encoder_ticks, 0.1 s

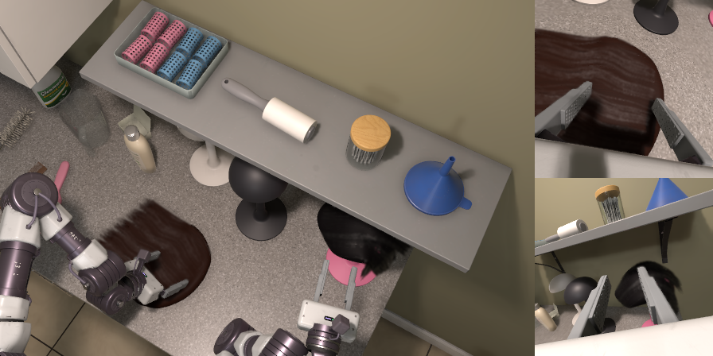R joints 53 -13 24 136 57 -112 -82, 580 -259 414, 97 25 3, 25 -97 0, 45. L joints 98 33 -133 139 -45 -65 163, 459 148 47, 65 -17 -74, -25 -97 0, 104. Torso joints 796. Camera 242 -297 1473, 37 22 -90, 50 -87 -1
2652,1901,2317,3597,2692,772,1117,45,3157,2423,538,3629,1532,1309,3904,104,796

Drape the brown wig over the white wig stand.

2652,1901,2316,3597,2692,773,1117,45,3129,2444,556,3620,1552,1303,3855,104,796
